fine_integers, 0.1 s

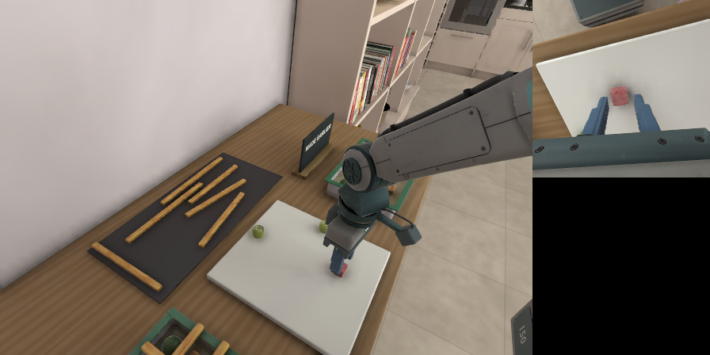R 494 -15 55, 0 0 -100, 20 98 0, 35. Base. Camera 458 387 537, 37 -70 -62, -87 -49 4
49409,-1497,5532,3210,31226,-10,3510,0,0,0

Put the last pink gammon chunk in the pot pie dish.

49373,-1692,4361,2183,31315,-10,3510,1,1,0
